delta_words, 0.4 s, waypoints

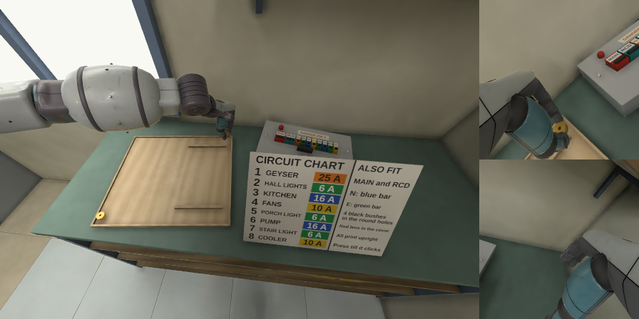R 565 213 244, 0 100 0, 54 0 84, 119, tips 21 -14 152, 30 130 154, 6 130 155. L -52 492 523, 1 100 0, -39 1 -92, 8, tips 21 -38 153, 24 -77 154, 9 -56 79. Base. Head 3 52. Camera 623, 0 78 62, 100 0 0

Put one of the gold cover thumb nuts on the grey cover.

R right 1 down 1 tipaway 0t500500500i500500500 L right 107 down 2 away 34 tipaway 1 ccw 32 tipleft 1 close 8t502484496i502514496m500501501 B500500500
